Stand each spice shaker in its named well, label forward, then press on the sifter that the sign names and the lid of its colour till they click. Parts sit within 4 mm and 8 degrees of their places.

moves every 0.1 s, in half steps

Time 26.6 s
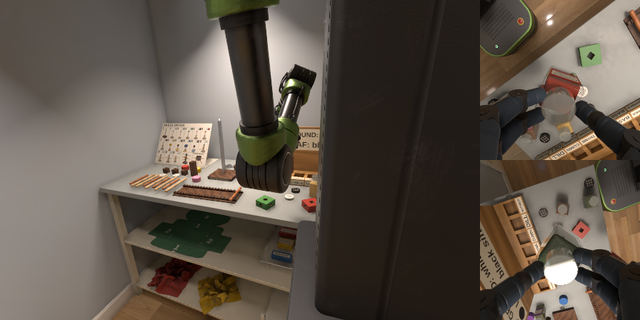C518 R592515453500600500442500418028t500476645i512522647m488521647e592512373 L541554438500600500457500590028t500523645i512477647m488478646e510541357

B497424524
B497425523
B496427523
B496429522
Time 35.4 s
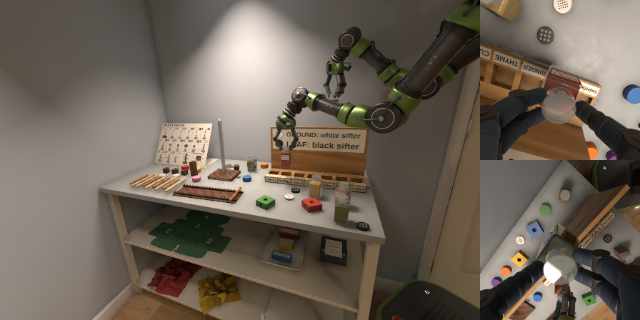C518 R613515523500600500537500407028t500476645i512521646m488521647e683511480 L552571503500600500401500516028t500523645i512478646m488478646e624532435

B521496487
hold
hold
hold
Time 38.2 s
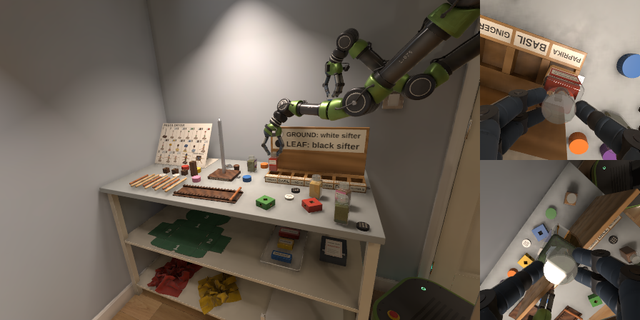C518 R614515529500600500535500406028t500476645i512521646m488521647e683511485 L540584525500600499402501518028t500523645i512478646m488478646e612520455

hold
hold
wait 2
L505494498
hold
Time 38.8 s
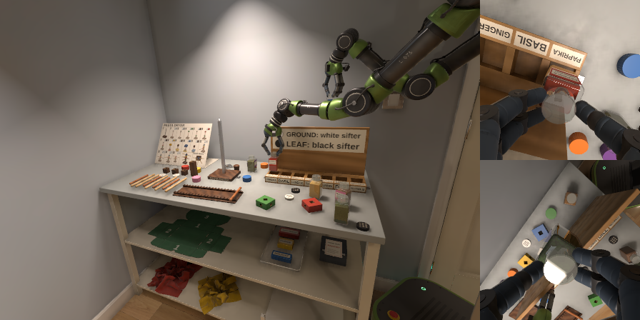C518 R614515529500600500535500406028t500476645i512521646m488521647e683511485 L540584525500600499402501518028t500523645i512478646m488478646e612520455

hold
hold
L503504497501498502500
L503512497
L505518496
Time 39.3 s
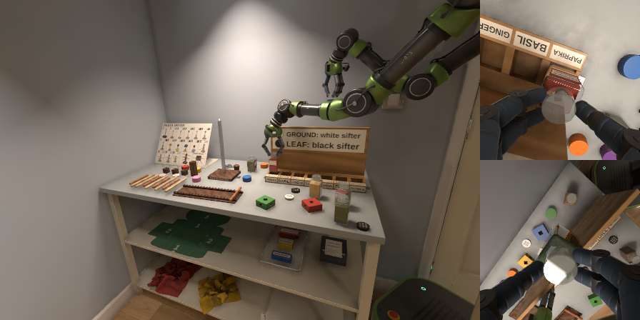C518 R614515529500600500535500406028t500476645i512521646m488521647e683511485 L540585525500600499401500517028t500523645i512478646m488478646e612520455

L503516497
L503516497
Rt500506498i500496499 L504516498
L504512498
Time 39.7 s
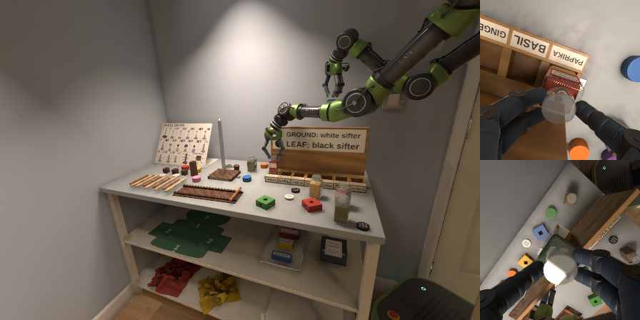C518 R613515529500600500535500406028t500476645i512521647m488521647e683511485 L540589524500600499401500517028t500523645i512478646m488478646e612520455

hold
hold
hold
R514494483498498501500 L504508498
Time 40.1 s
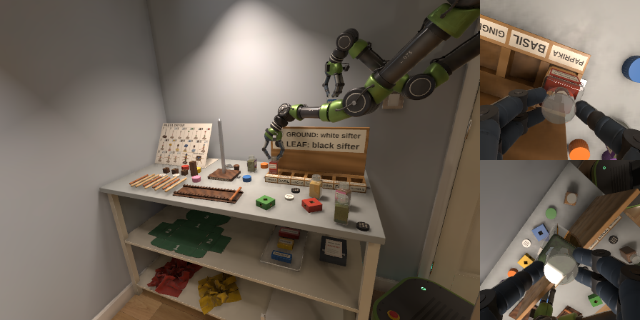C518 R614515529500600500535500406028t500477645i512522647m488521647e683511485 L540589525500600499401500517028t500523645i512478646m488478646e612520455

R523490468498496501500 L503518497501500502500t500496499i500503499m500503499
R524490455496492500500 L503520497t500499500i500501500m500501500
R520492452496490502500 Lt500501500i500499500m500499500
R520492461497484503500 L504502498t500502500i500498500m500498500
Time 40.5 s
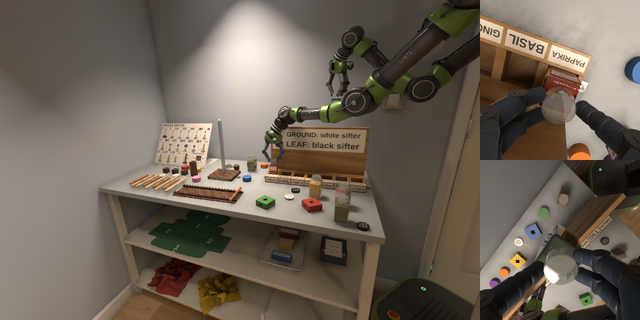C518 R616514523499600498539499408028t500477645i512522647m488521647e685514483 L540593524499600499401499517030t500524646i512477647m488478647e612519455

R526488469499478507500 L504494498t500503500i500497500m500496500
R534484478502470510500 L504476498t500504500i500496500m500495500
R542482481505464511500 L505458496t500505500i500495500m500494500
R545480482508462512500 L507456482
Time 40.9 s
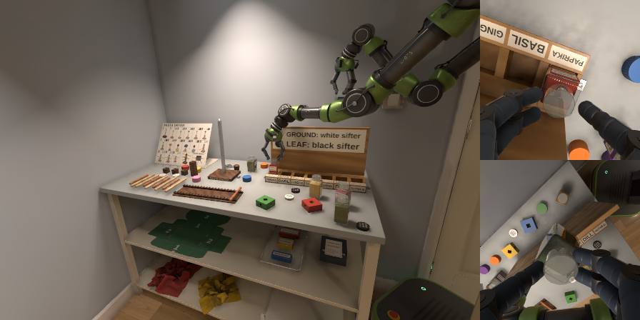C518 R621512519494600499554502416028t500477645i512522647m488521647e689518482 L540589524499600499401499517040t500529646i512472647m488472647e612520455

R543482479507464510500 L512466464500496500500t500503500i500497500m500497500
R536492469501472508500 L518484437500490500500t500503500i500497500m500497500
R530504454494478507500 L522494416500486500500
R529520428486480508500 L526504396500482500500
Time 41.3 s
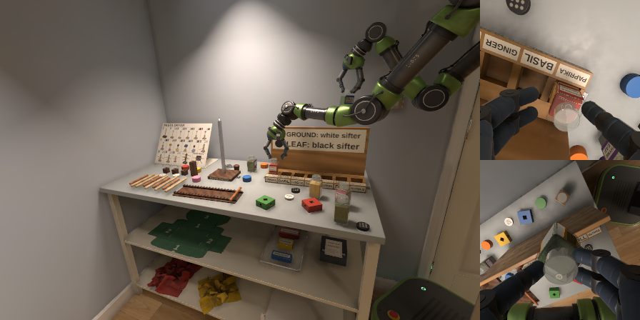C518 R627511513489599498567506426028t500477645i512522647m488521647e694523480 L543586514499600499401499512046t500532646i512469647m488469647e616526448

R533532407482480508500 L528508385502480499500
R530536404484482507500 L531512381502478499500
R519538415488488503500 L531514381500478500500
R494542433498494495500 L530518390499480498500
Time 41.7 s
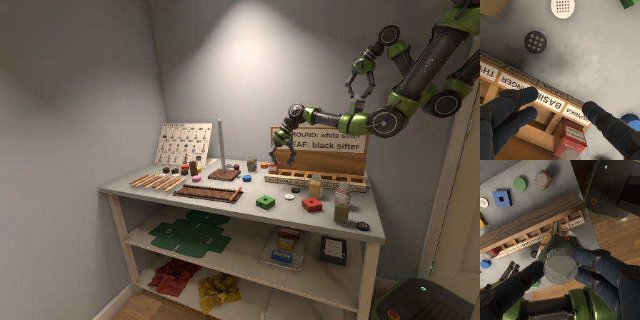C518 R630517498486598489573503432028t500477645i512522647m488521647e702529475 L547588495499600500400499499046t500532646i512469647m488469647e625535434

R470552443506502489500 L524522402499482498500
R448568442513510481500 L518524431
R438584440518516481500 L512526458500492500500
R445602441516524493500 L506522480
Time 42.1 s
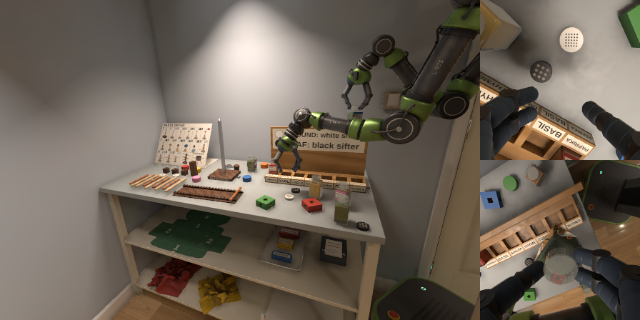C518 R623527490495600495571500429028t500477645i512522647m488521647e701530467 L550592484500600501400500493046t500532646i512469647m488469647e630539426

R458616449512532508500 L506518489
R472620458509536520500 L504510494498498501500
R480612465505536522500 L505504498
R491594484499532512500
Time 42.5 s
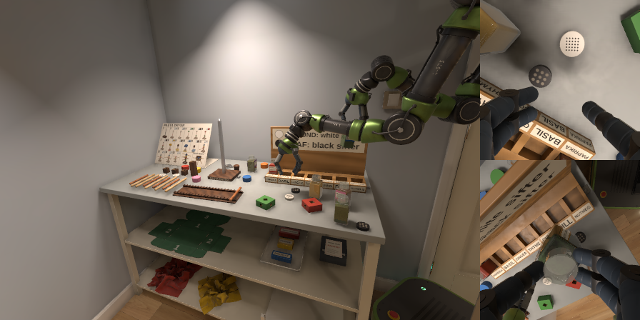C518 R616549482488599503554509416028t500477645i512522647m488521647e708534461 L550595483500600500400500491046t500532646i512469647m488469647e631539425

R500580504491528500500 L503498501500500500500
R504582524486526489500
R506592534486528484500
R505602535491526484500
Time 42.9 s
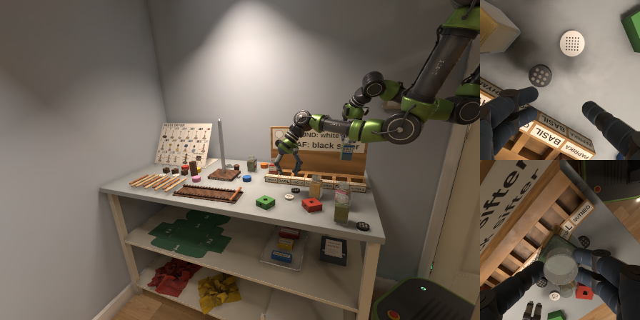C518 R616564486494600497540500408028t500477645i512522647m488521647e709535462 L550595483500600500400500491046t500532646i512469647m488469647e631539425

R502604530497522488500 L504498498
R502594523500518491500
R501580517504514494500
R499558513502510495500
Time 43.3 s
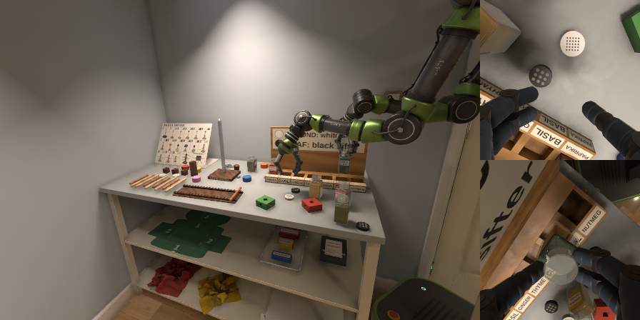C518 R616579490499600498530498405028t500477645i512522647m488521647e708534463 L550595483500600500400500491046t500532646i512469647m488469647e631539425

R500542511503506497500
R501522506502504499500
hold
hold
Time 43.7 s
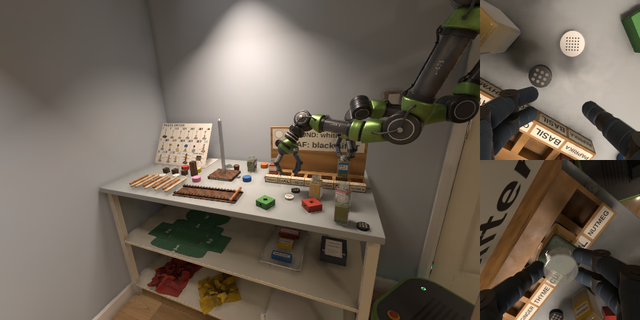C518 R616584491500600498528498404028t500477645i512522647m488521647e707533463 L550595483500600500400500491046t500532646i512469647m488469647e631539425

hold
hold
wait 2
R500498500
L501498502
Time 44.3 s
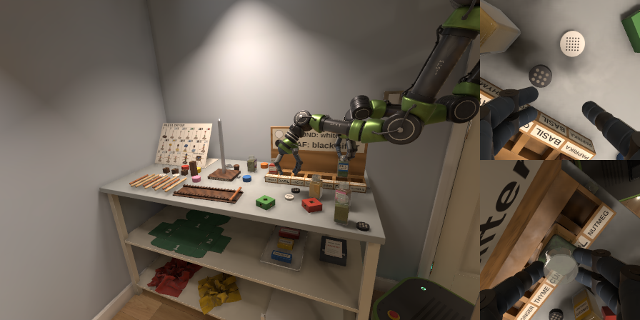C518 R616584491500600499528499404028t500477645i512522647m488521647e707533463 L550595483500600500400500491046t500532646i512469647m488469647e631539425

hold
R502496499
L504498498
hold
hold
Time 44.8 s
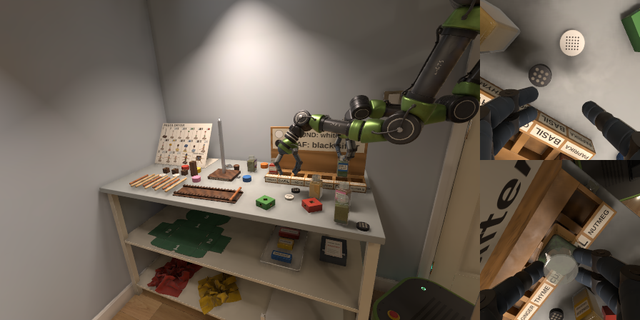C518 R616584491500600498528499404028t500477645i512522647m488521647e706533463 L550595483500600500400500491046t500532646i512469647m488469647e631539425

R502506499
R503516501498500501500 L502498499
R503520501
R503520501
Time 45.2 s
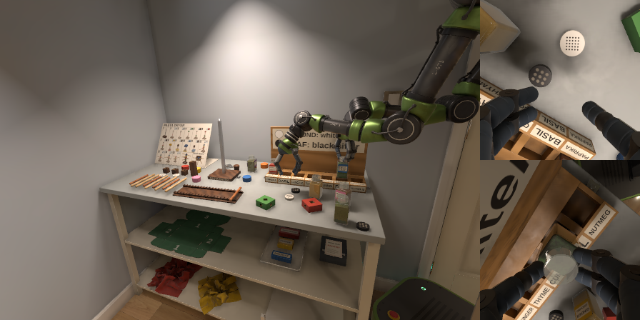C518 R615586491500600498528498404028t500477645i512522647m488521647e706533464 L550595483500600500400500491046t500532646i512469647m488469647e631539425

R502518499
R504518498
R504514498
hold
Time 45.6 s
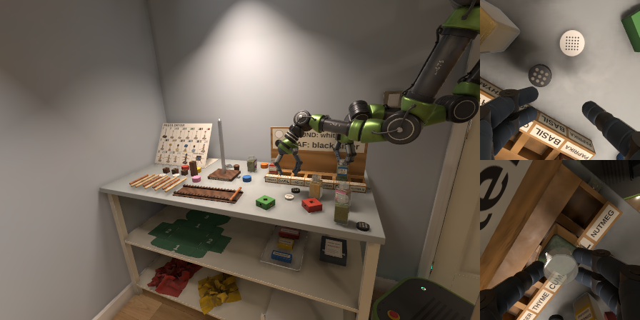C518 R615589491500600498528498404028t500477645i512522647m488521647e707533464 L550595483500600500400500491046t500532646i512469647m488469647e631539425

hold
hold
R502508499
R502520499t500503499m500497499
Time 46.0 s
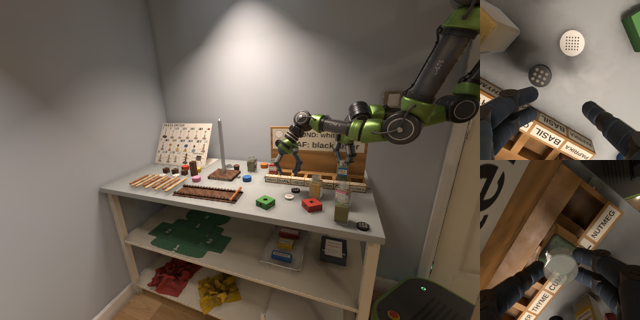C518 R616590491500600498528498404028t500477645i512522647m488521647e707533464 L550595483500600500400500491046t500532646i512469647m488469647e631539425

R503520501t500501500i500499500m500499500
R503514501t500499500i500501500m500501500
Rt500498500i500502500m500502500
R504496498t500497500i500504500m500504500
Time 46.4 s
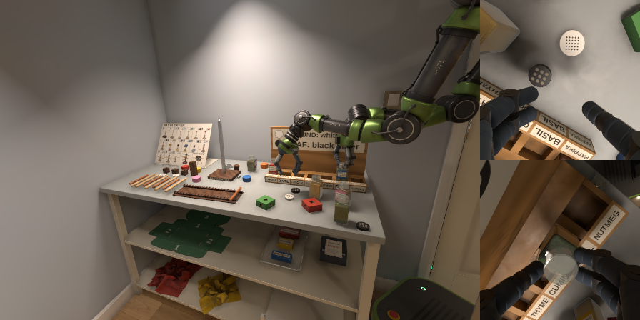C518 R615593491500600498528498404030t500475645i512523647m488522647e706533464 L550595483500600500400500491046t500532646i512469647m488469647e631539425

R504478498t500496500i500505500m500505500
R507458497t500496500i500506500m500507500
R520454487m500505500
R541464473502500499500t500497501i500503500m500504500
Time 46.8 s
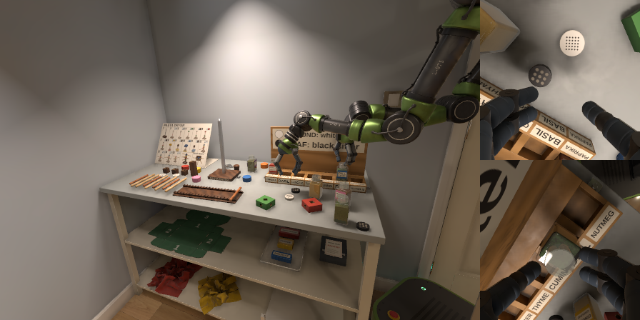C518 R616588491500600498527498404041t500471645i512529647m488529647e707533463 L550595483500600500400500491046t500532646i512469647m488469647e631539425

R566476457t500497501i500503500m500503500
R589482445504498498500t500497500
R608486439
R622492439
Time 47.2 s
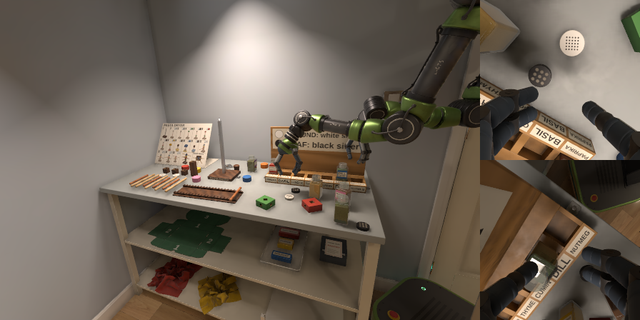C518 R629584483500600499528499404046t500468645i512531647m488531647e720539460 L550595483500600500400500491046t500532646i512469647m488469647e631539425

R630498449502500499500
R634504462
R631510479
R623512496
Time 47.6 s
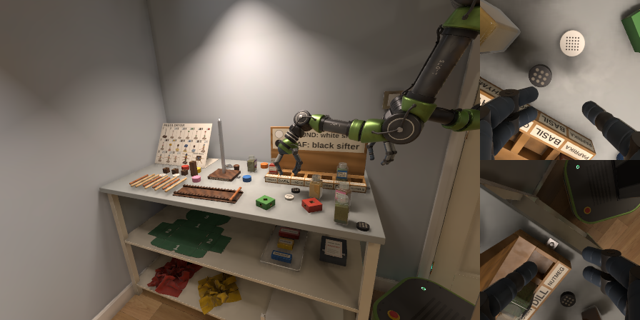C518 R650585476500600500528500404047t500467645i512532647m488531647e741543458 L550595483500600500400500491046t500532646i512469647m488469647e631539425

R606512508500502500500
R588510511
R567508512
R548504509
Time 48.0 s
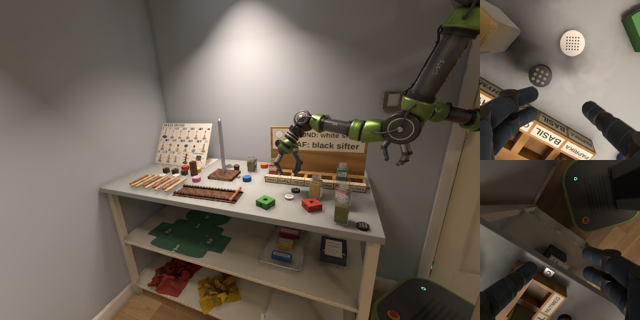C518 R664586477500600500528500404047t500467645i512532647m488531647e756543458 L550595483500600500400500491046t500532646i512469647m488469647e631539425

R528502505
hold
hold
hold
hold
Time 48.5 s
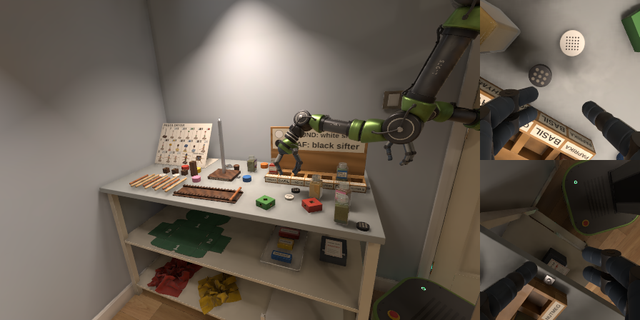C518 R669587478500600500527500404047t500467645i512532647m488531647e760542458 L550595483500600500400500491046t500532646i512469647m488469647e631539425

hold
R502500499
R502502499
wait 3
B500500501
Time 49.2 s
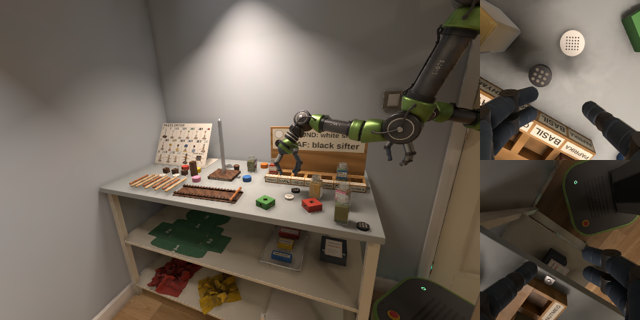C518 R669587478500600500527500404047t500467645i512532647m488531647e760542458 L550595483500600500400500491046t500532646i512469647m488469647e631539425

B500500509
B501501523
B502502541
B502503555
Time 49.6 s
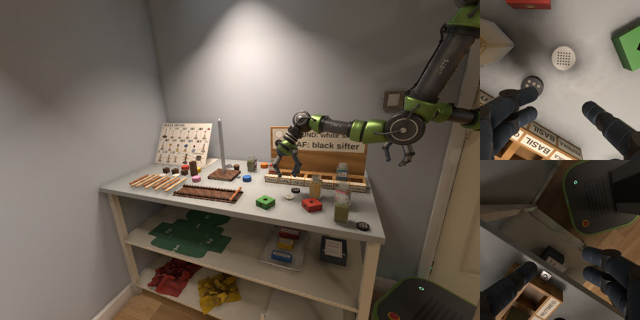C518 R665587476500600500533500406047t500467645i512532647m488531647e757542461 L546595474500600500401500486046t500532646i512469647m488469647e630539421

B503503566
B503503571
B503503572
B502503568
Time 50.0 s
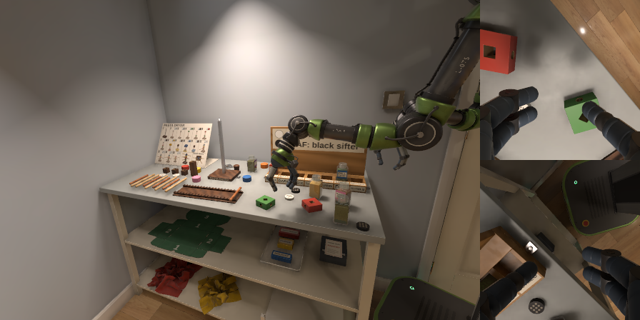C518 R652587466500600500551500414047t500467645i512532647m488531647e745542470 L536595441500600500406500467046t500532646i512469647m488469647e628539406

B502503560
B502502547
B501501531
hold
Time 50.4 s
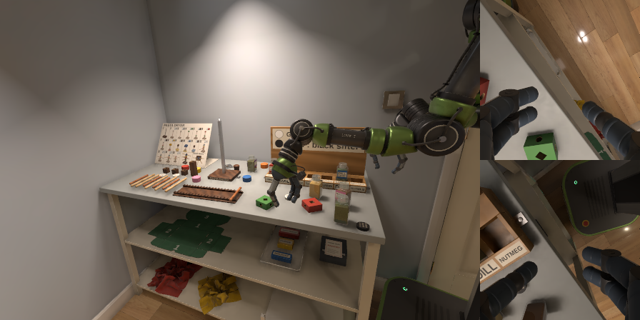C518 R644587458500600500562500422047t500467645i512532647m488531647e736542474 L533595416500600500411500454046t500532646i512469647m488469647e629539395

hold
hold
R516498517 L521488502500498500500 B500500501
R530498533499500503500 L540480502500494500500
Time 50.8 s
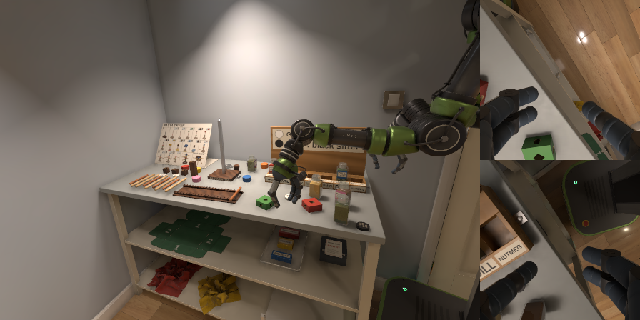C518 R645587458500600500563500422047t500467645i512532647m488531647e736542475 L533595416500600500412500453046t500532646i512469647m488469647e630539394

R547498558 L567472503500490500500
R559496574498498505500 L588468505500486500500
R569496592498498505500 L608468507500482500500
R570496603498498505500 L618470509500480500500
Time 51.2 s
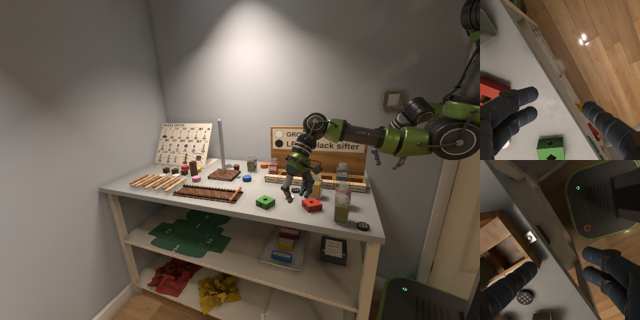C518 R653587469498600499563501423047t500467645i512532647m488531647e749540476 L546590416500600500415500447046t500532646i512469647m488469647e640542391

R562496610498498505500 L622472509500478500500
R549496616498496505500 L624474508499478498500
R531498620498496505500 L624478508499478498500
R511498620499496503500 L621482507501478497500
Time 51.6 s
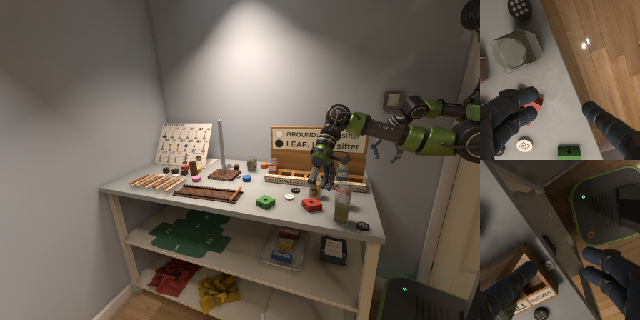C518 R662587488495600496565500424047t500467645i512532647m488531647e761536466 L566586418499600500423499437046t500532646i512469647m488469647e653543386

R487498619501496502500 L605488506501482497500
R465500618502496499500 L585494504501486497500
R442502611504496498500 L554506504499492498500
R424502599503494497500 L532514503499494498500
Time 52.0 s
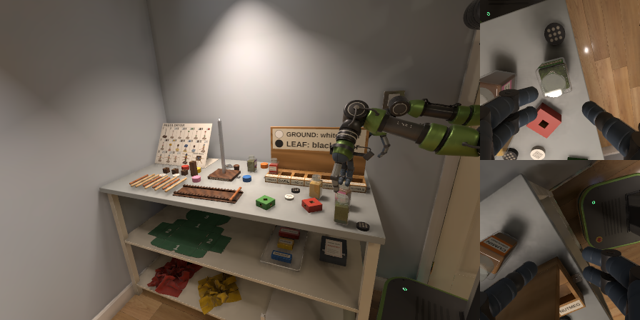C518 R659587505495600496566500425047t500467645i512532647m488531647e749539459 L580584419500600500428500430046t500532646i512469647m488469647e662543380

R415502584505494496500 L516518502
R414500569504496494500 L509514500
R425500553505496496500 L506508499
R437500541505498496500
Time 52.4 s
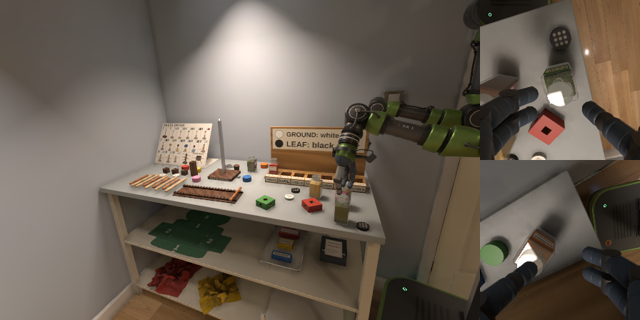C518 R643587521498600498569500427047t500467645i512532647m488531647e731543467 L583587420500600500430500429046t500532646i512469647m488469647e663543379

R453500527 L504500498
R467500519504498498500
R481500511
R492498506502500499500
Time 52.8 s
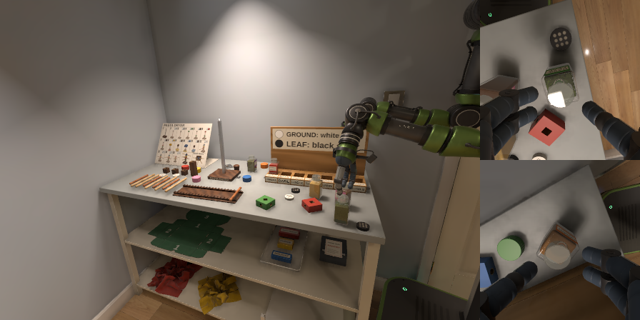C518 R636587525500600500570500428047t500467645i512532647m488531647e724543471 L584587419500600500430500429046t500532646i512469647m488469647e663543379

hold
hold
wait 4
L499500498
hold
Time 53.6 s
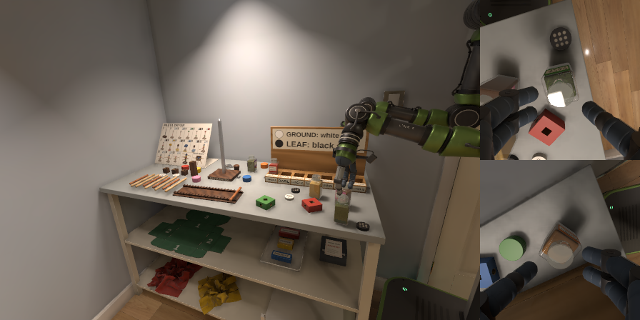C518 R636587525500600500569500428047t500467645i512532647m488531647e723543471 L583587419500600500430500429046t500532646i512469647m488469647e663543379

hold
hold
R501518497 L501516497501500502500
R498534496 L501534497
R498546496 L503546497
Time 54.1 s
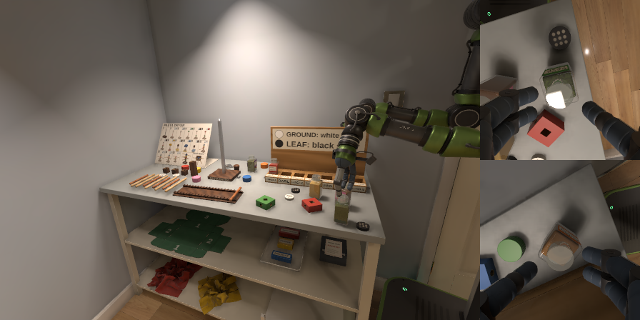C518 R636590525500600500569500428047t500467645i512532647m488531647e724543471 L583589419500600500430500429046t500532646i512469647m488469647e663543379

R499542498t500504500i500495499m500495499 L501544497t500496500i500504500m500504500
R502530499t500505500 L501530497t500495500i500505500m500505500
R502516499i500495500m500495500 L502516499t500495500i500505500m500505500
Rt500505500i500496500m500495500 L504506498t500495500i500505500m500505500
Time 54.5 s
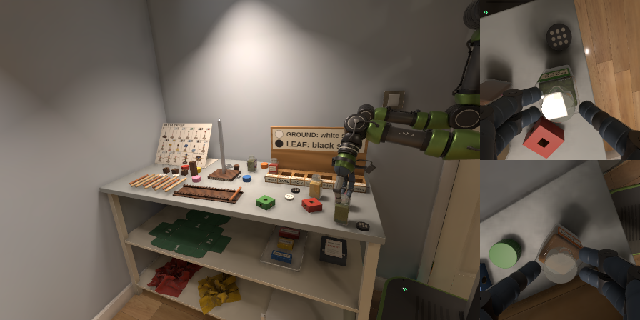C518 R636595525500600500569500428040t500471645i512528646m488528646e724543471 L583595419500600500430500429039t500529646i512472647m488472647e664542378

Rt500505500i500496500m500496500 Lt500495500i500505500m500505500
Ri500495500m500495500 Lt500495500i500505500m500505500
Rt500505500i500495500m500495500 Lt500495500i500505500m500505500
Rt500499500i500495500m500495500 Lt500499500i500502500m500501500
